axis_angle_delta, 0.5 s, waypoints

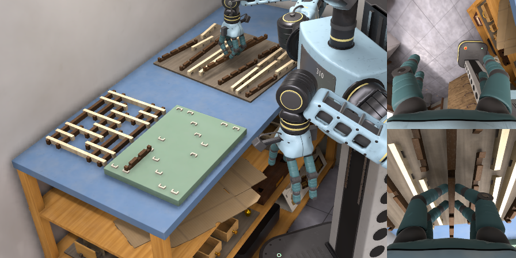R 135 -606 862, 0 -1 -100, -44 90 -1, 6, tips 19 -11 130, 19 11 131, -19 11 131, -19 -11 131. L 341 329 1086, 0 0 -100, 0 -100 0, 112, tips 19 65 131, 19 -65 131, -19 -65 131, -19 65 131. Base. Camera 770 1152 1911, -20 -77 -60, -95 29 -6

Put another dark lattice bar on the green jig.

right position: 15.0 12.5 1.5; rotation: 0.01 0.02 1.00 4.8; gripper: 0.0; thumb: 0.0 1.1 -0.5; index: 0.0 -1.8 -0.8; middle: 0.0 -2.0 -1.0; ring: 0.0 1.9 -0.9
left position: 0.1 0.0 0.0; rotation: -0.89 0.12 -0.44 0.1; index: 0.0 0.0 0.0; middle: 0.0 0.0 0.0; ring: 0.0 0.0 0.0
base: 0.0 0.0 0.0
